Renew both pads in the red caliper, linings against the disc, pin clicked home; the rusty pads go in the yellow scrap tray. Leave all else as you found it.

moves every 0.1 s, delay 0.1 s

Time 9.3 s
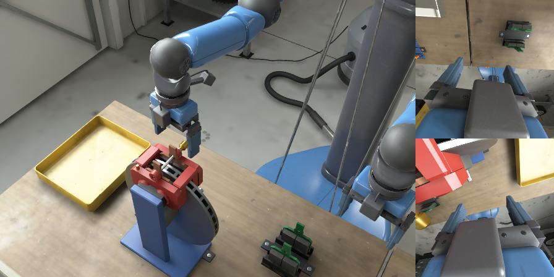C548 R481690416500600500426500567094e528644479 L575690361500600500426500567094e620656422

hold
B502502496
B508506485
B515511471
R499501498 B521516459
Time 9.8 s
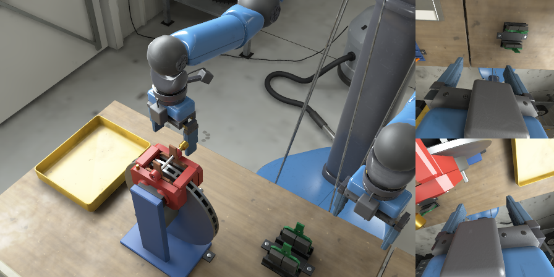C548 R479689418500600500428500570094e528644479 L570689361500600500428500570094e618656421

B526519452
B529520448
B528519449
L500499501 B524517454
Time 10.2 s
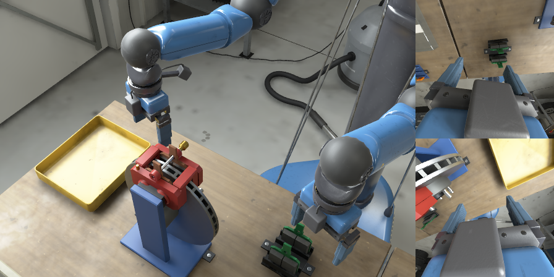C548 R463690425500600500441500581094e522644479 L544690353500600500441500581094e600656405

B519514463
B512509475
B505504489
hold
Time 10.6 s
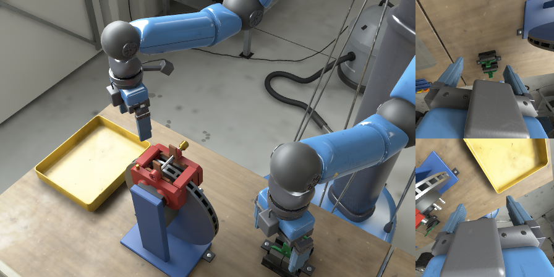C548 R456690431500600500448500585094e520644479 L531690352500600500448500585094e592656399

hold
hold
hold
hold
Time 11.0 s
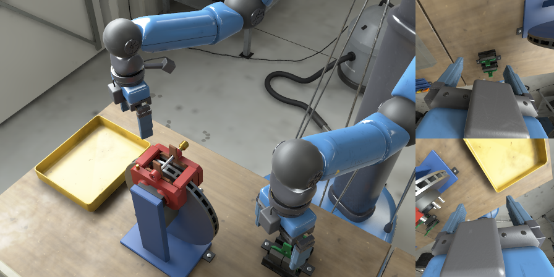C548 R457690431500600500448500585094e520644479 L532690353500600500448500585094e592656399

R501494495498498502490 L498500501497503501487
R505486490496495504472 L496499504493506502470
R509478485493493507500 L496497507489508503500
R511472481491491509460 L495496509486510504460
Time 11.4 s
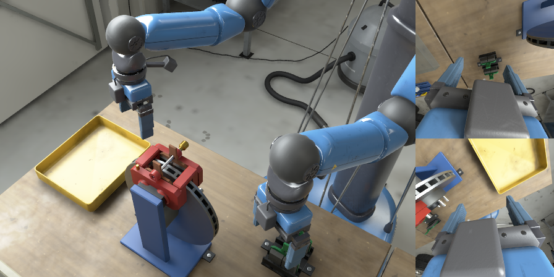C548 R458684427494600494442502582087e523646479 L530690354497599490454507589078e594658403

R511468478491489510464 L493496511485511505474
R511468477490489511469 L492496511485511505480
R511468476490489511500 L492496511486511504500
R512468476490489510494 L492496512486512504494
